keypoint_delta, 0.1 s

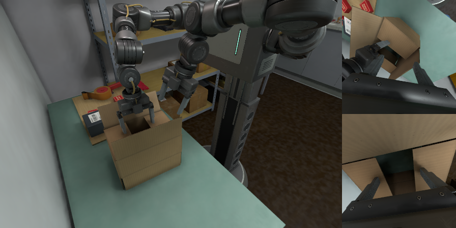R -138 491 552, 7 99 -12, 87 0 49, 110. L -7 378 537, -34 94 -2, 74 25 -62, 79. Base. Camera 695, -1 62 78, 100 2 0

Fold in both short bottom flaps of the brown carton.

R499502500496501499504501503 L494499458503508548481484497 B500500500
